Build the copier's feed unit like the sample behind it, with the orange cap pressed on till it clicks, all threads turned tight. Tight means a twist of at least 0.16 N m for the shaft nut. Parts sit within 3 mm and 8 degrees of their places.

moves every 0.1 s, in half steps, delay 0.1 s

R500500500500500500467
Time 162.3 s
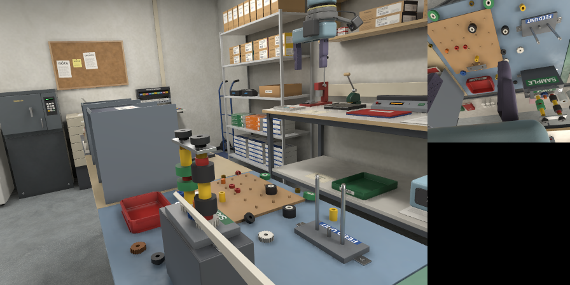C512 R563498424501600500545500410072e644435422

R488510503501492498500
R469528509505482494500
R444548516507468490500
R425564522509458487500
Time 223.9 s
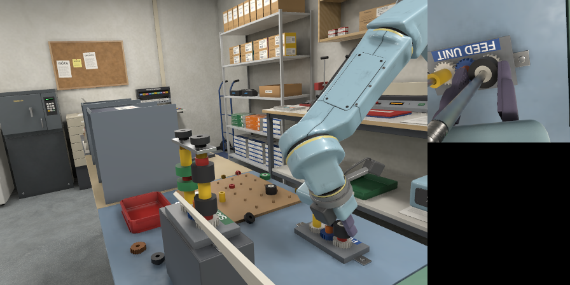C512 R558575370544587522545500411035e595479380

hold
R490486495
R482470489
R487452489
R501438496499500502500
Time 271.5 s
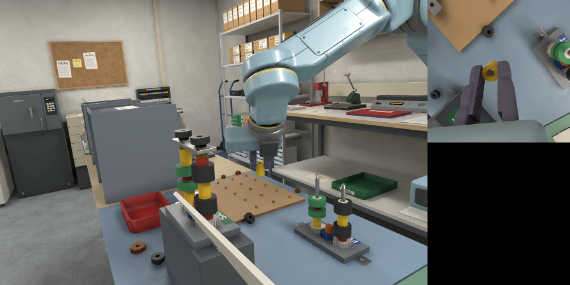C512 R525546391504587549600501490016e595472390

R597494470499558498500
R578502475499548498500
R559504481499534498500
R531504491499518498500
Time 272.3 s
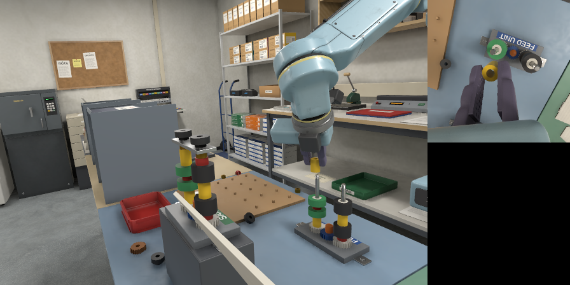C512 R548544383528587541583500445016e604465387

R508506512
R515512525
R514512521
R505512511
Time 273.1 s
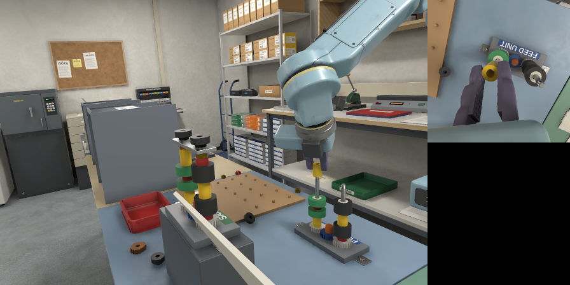C512 R551548387528587541583500445016e604464388

R500538500
R500560500
R500564500
R502530499
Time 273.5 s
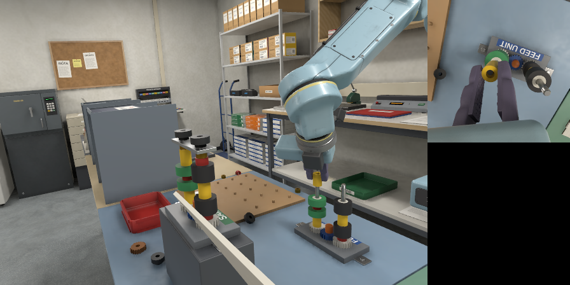C512 R551558387528587542583500445016e600468387

R502510499
hold
hold
hold
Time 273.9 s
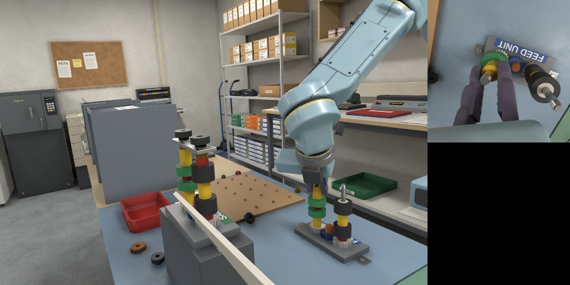C512 R551560387527587541583500445016e600469387

R500498500502500499510
R500498500502500499505
R500500500
hold
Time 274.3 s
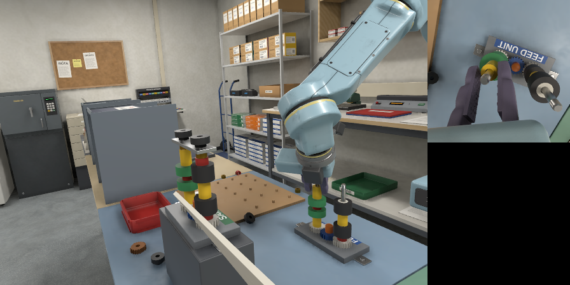C512 R551560387528586542583500445021e600469386

hold
hold
R495484489
R484468482498498501500
R465462495496492501500
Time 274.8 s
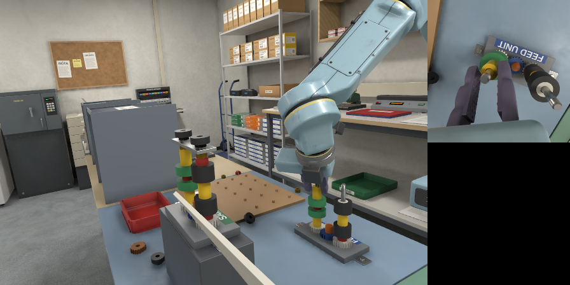C512 R550559386528586542583500445021e600469386

R447470524494486502500
R432488561493478504500
R430504589489472505500
R437512606487468506500
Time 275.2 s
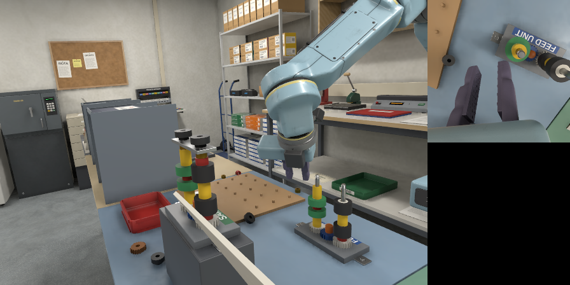C512 R538553394520589541590500456021e596469394

R448516615487468506500
R463518617487468506500
R476520619487468506500
R481520622488470503500
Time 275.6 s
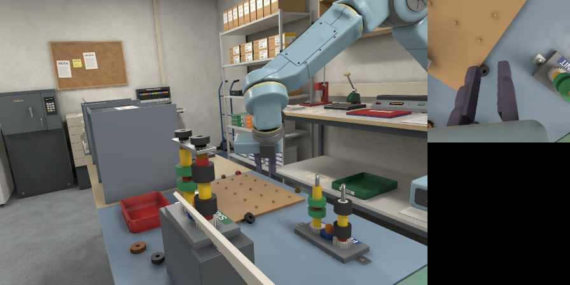C512 R529556415510593536597499476021e594467405

R483520621488470501500
R484522619488470501500
R487520620488470501500
R484520619488470501500
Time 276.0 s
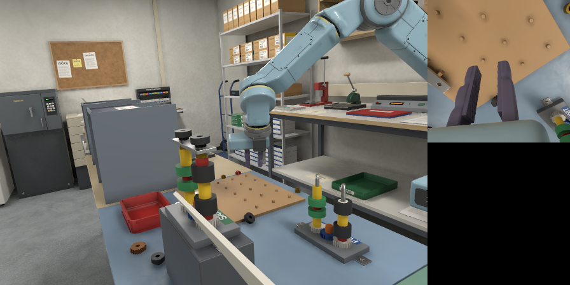C512 R525562445500596527600499502021e592467429

R484520619487472499500
R485522621487472498500
R485522621487470498500
R484520619489470497500
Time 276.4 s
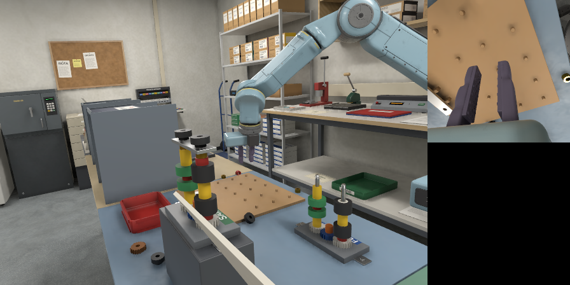C512 R522566467496598519598500521021e591471445

R485518615489472497500
R487516593491476498500
R491514569493482498500
R495506535
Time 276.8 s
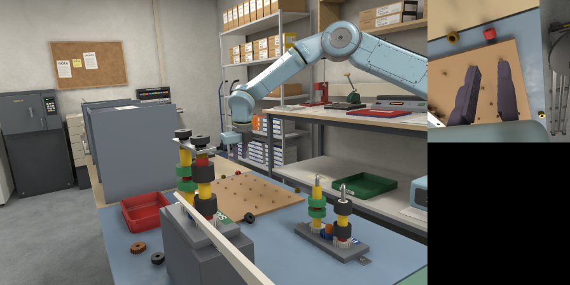C512 R519570491496599509592500540021e591482465

hold
hold
R500500500
R500506500
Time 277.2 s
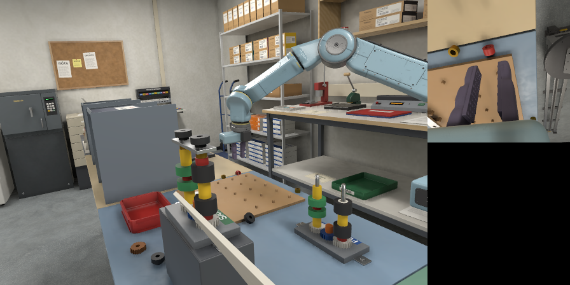C512 R518570495496600508590500544021e591485468

R496524495495498497500
R495546491488496493500
R496556493488496493500
R496550495493498496500
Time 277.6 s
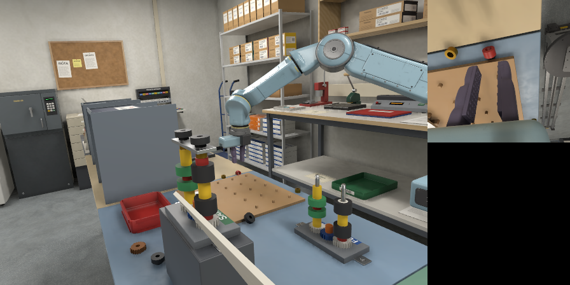C512 R518575494498600503589500545021e589489469

R498538494
R499530496
R500516500
hold
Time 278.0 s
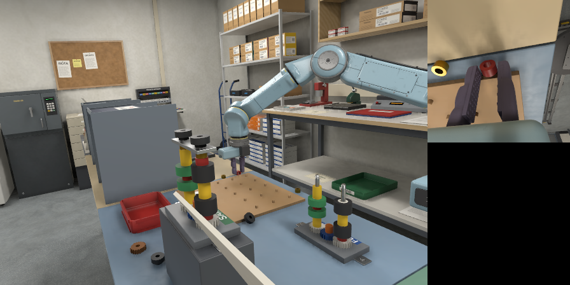C512 R517585493500600500589500546021e586496471

hold
hold
hold
R500500500500500500478
hold
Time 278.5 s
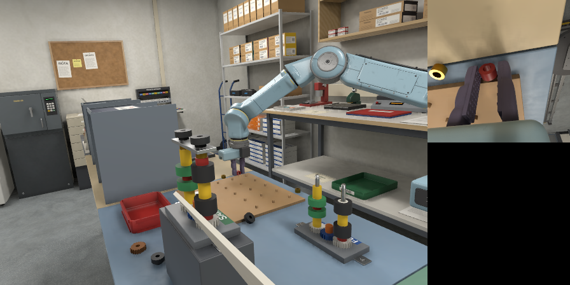C512 R517585494500600500589500546021e586496471

hold
hold
hold
hold
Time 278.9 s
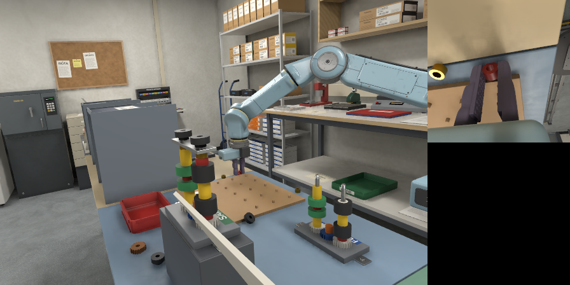C512 R517585494500600500589500546015e586496471

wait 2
R500478492
R498458478
R495456445500504500500
R491470413500508500500
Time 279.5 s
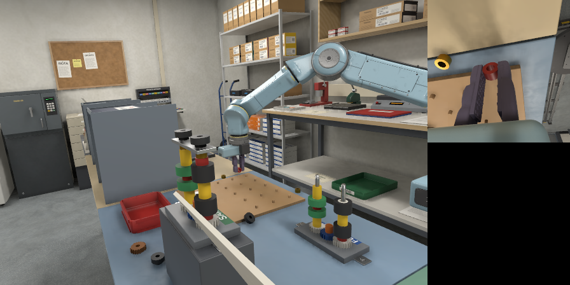C512 R517579490500600500589500545015e587491468

R489476391500508500500
R489478384500508500500
R489486382498508501500
R488492381498508501500
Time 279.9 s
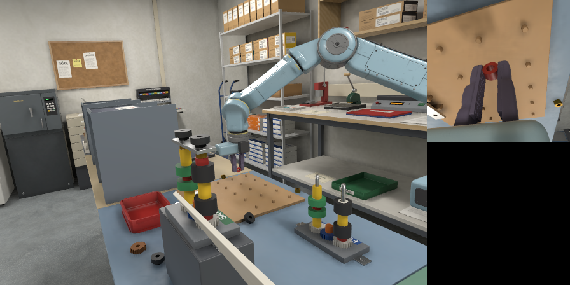C512 R515575470500600500592500540015e586485458

R489502382500510500500
R489510384500510500500
R488518385500508500500
R488522387500508500500
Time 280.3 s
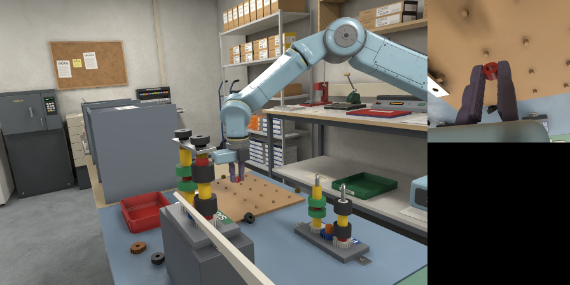C512 R512575445500600500594500534015e583482444

R491520405500508500500
R494518429
R495518462500502500500
R499520488
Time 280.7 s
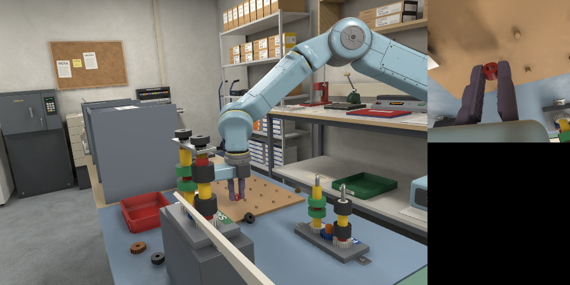C512 R510579424500600500596500529015e580485432

R500516500
R501512502498500501510
R500506500498500501507
R501502502500500500500
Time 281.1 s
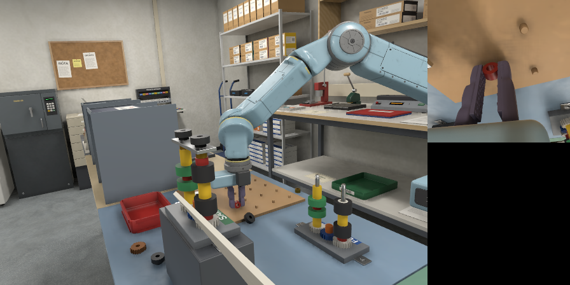C512 R510583422500600500596500528015e578487431

R500500500
hold
hold
hold
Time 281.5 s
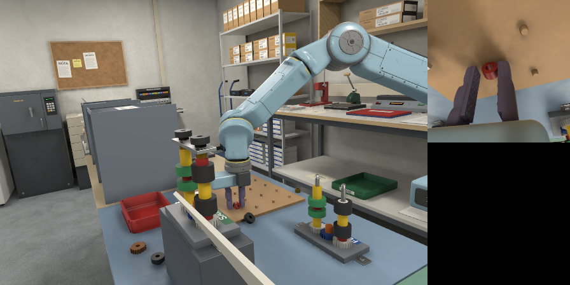C512 R510583422500600500596500528022e578487431

hold
R500498500491500496500
R501498502479500493500
R502500506468500490500
R501500504459500487500
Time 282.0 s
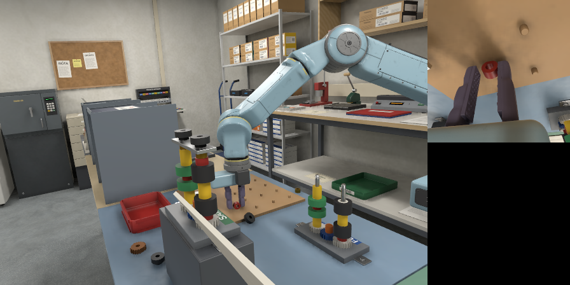C512 R510583423503599490596500529022e578489438

R501498504452500485500
R501498504450500485500
R501498504457500488500
R499500502464500490500
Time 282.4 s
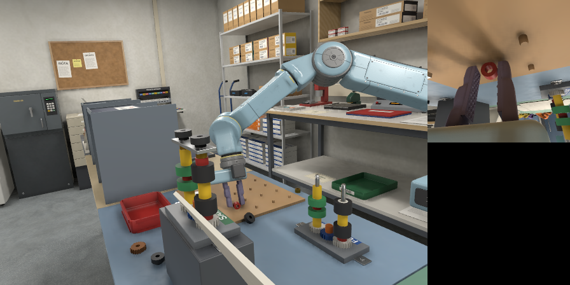C512 R511582423512591461596500529022e577498450

R500500500477500494500
R501500502
hold
hold
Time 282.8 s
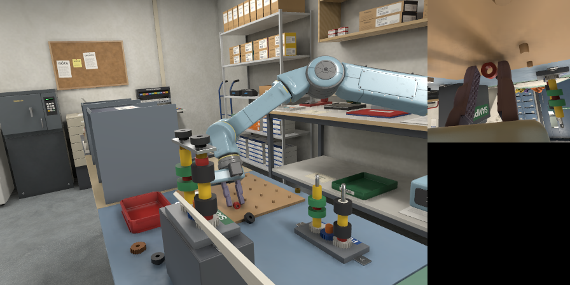C512 R511582424516583446596500529022e576504456

R500502500500500500477
hold
hold
hold
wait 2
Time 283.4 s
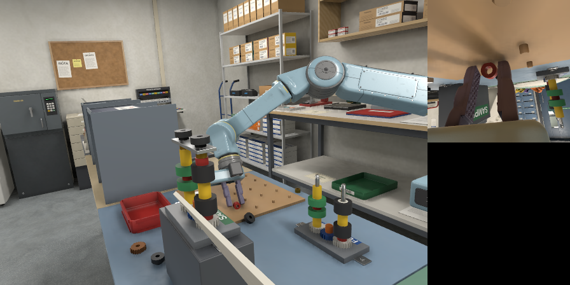C512 R511582424516583446596500529020e576505456

hold
hold
hold
hold
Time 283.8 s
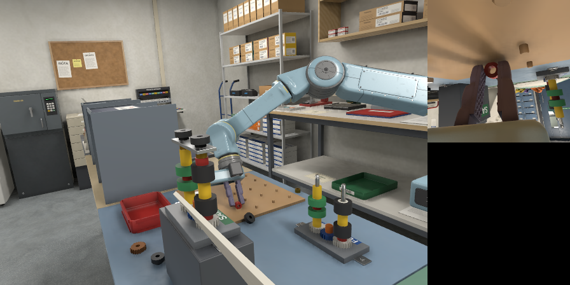C512 R511582424516583446596500529015e576505456

R501476498502502499500
R506454492504504501500
R520450475516510504500
R533458457529518506500
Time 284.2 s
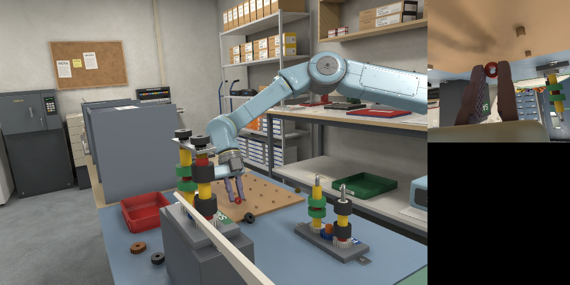C512 R511576422514584448596500526015e579495454

R545458441540526507500
R552456435545530506500
R554458434547530503500
R552458435546528501500
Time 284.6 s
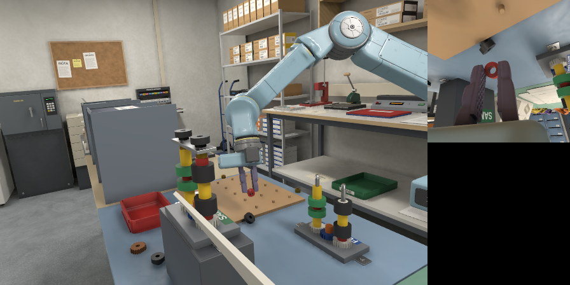C512 R520568412503595469600499510015e586476441

R551458433548528499500
R553458433549530496500e544460379
R553458433548530492500
R553458433549530488500
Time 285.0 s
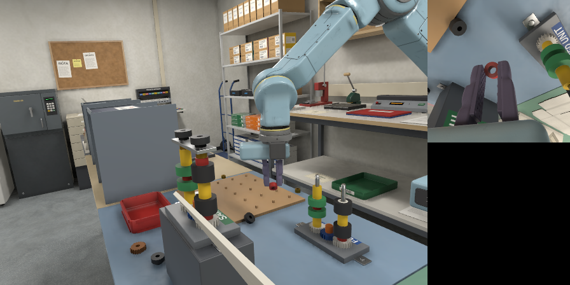C512 R533558396501600507599500485015e598461409

R553458431550530486500
R555460430549532484500
R553466433544530481500
R551474433544530479500
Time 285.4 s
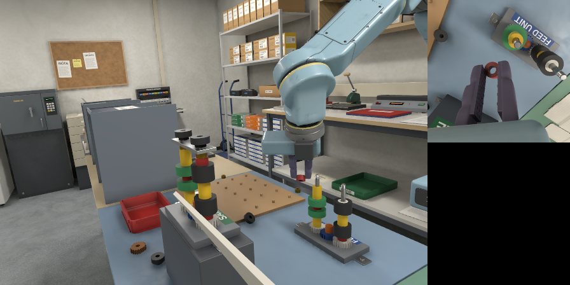C512 R544549382516591539593500462015e602465388

R547484439539528478500e496558416
R542494444534524480500
R530500460521516486500
R511504482
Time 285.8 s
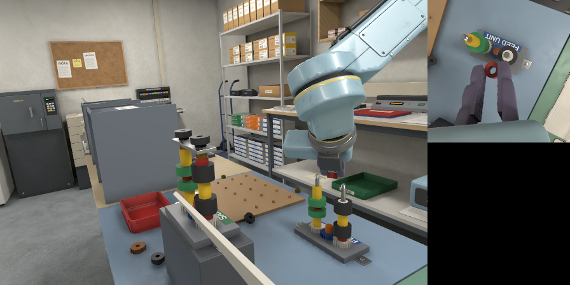C512 R553546370535576555585500447015e602474376

R501502498501502498500
hold
hold
R504502505507500494500
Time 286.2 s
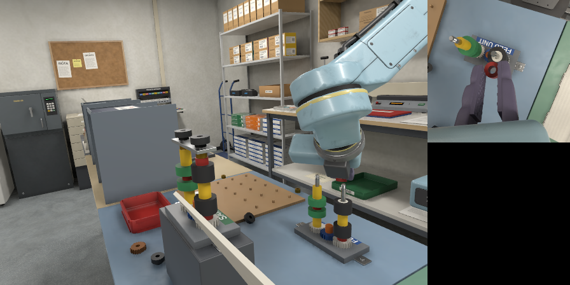C512 R555546368539573557583499444015e601476373

R508504514518500489500
R511508518523500485500
R513508517523500485500
R510508514518500489500
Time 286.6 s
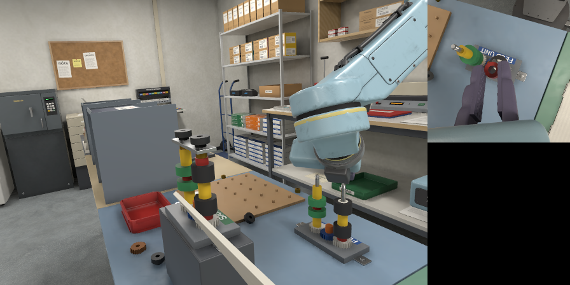C512 R556547371544564564583499444015e600480371

R505510509
R502512506
R501514502
R500516500
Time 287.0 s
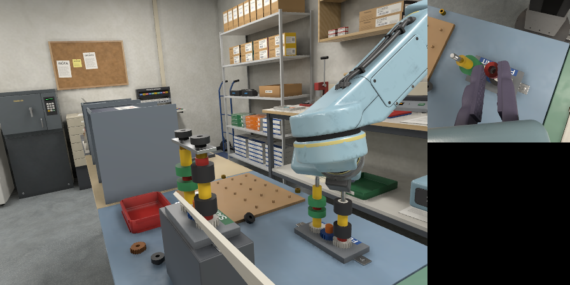C512 R558549373547556568583499444015e599483369

R500516500
R500522500
R500532500
R500532500
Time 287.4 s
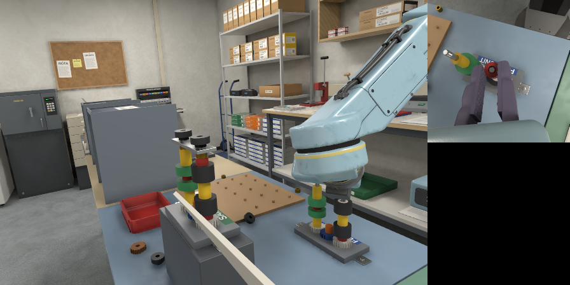C512 R558553373547556568583500444015e598485369

R500522500
R499512498
hold
R500500500
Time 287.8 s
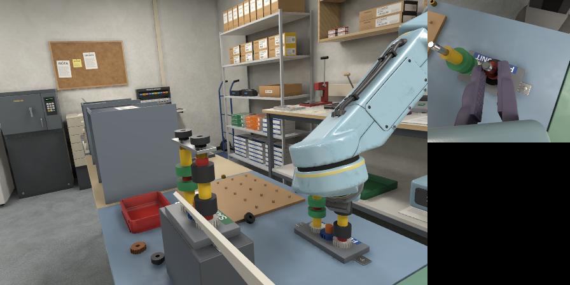C512 R558558373547556568583499444015e597488368

hold
R500500500500500500510
R500500500500500500506
hold
hold
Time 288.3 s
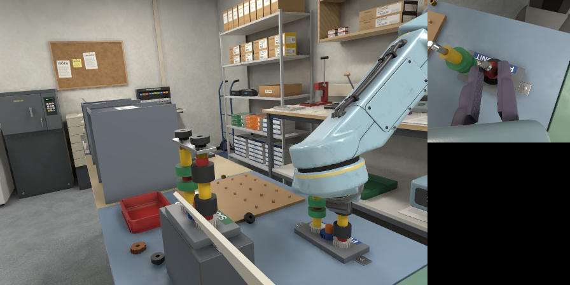C512 R558558373547556568583500444022e597487368

hold
hold
R496492495493500504500
R494484487486500508500
R491474484477500515500
